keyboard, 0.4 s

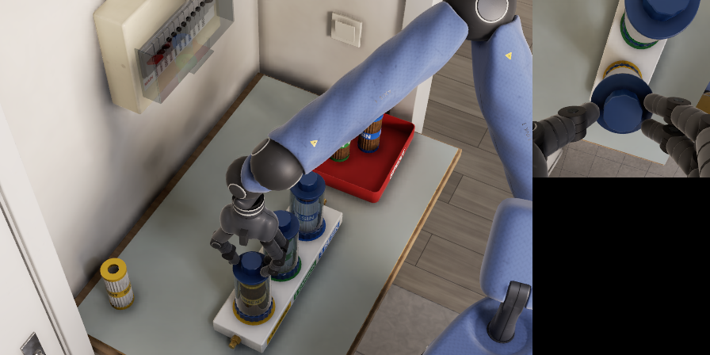R -51 1385 921, -1 100 0, 97 1 -22, 47, tips 0 -35 176, 15 34 178, -15 34 178. Camera 2472, -1 77 63, 100 1 0

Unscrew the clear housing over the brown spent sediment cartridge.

> w2 e42
